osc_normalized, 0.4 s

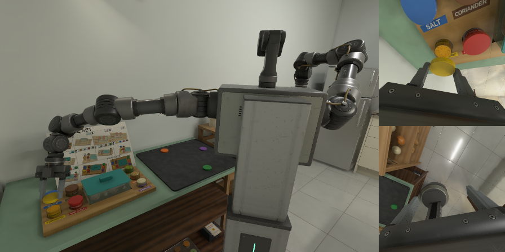R 561 -279 1179, 0 0 -100, 0 -100 0, 110. L -228 800 891, -42 -12 -90, 29 -96 0, 56. Base. Camera -736 129 1402, 93 20 -30, 22 -98 3

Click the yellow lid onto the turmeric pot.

[0.000, 0.000, 0.000, 0.000, 0.000, 0.000, -1.00, -0.001, 0.008, -0.087, 0.001, -0.006, -0.353, 0.20, 0.000, 0.000, 0.000]
